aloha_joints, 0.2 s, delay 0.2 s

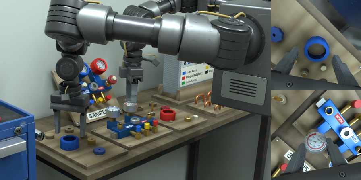R joints 100 2 -111 85 -71 11 121, 529 -31 99, 0 0 -100, -79 61 0, 43. L joints 98 30 -118 92 -65 6 82, 553 264 55, 0 0 -100, 94 35 0, 70. Torso joints 677. Base. Camera -340 1237 595, 53 -79 -29, -82 -57 4
[1.711, 0.526, -2.068, 1.612, -1.139, 0.103, 1.436, 0.64, 1.739, 0.028, -1.931, 1.490, -1.231, 0.193, 2.118, 0.39, 0.677, 0.000, 0.000, 0.000]

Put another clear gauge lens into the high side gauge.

[1.711, 0.526, -2.068, 1.613, -1.139, 0.103, 1.437, 0.64, 1.724, 0.027, -1.938, 1.483, -1.224, 0.181, 2.113, 0.35, 0.677, 0.000, 0.000, 0.000]
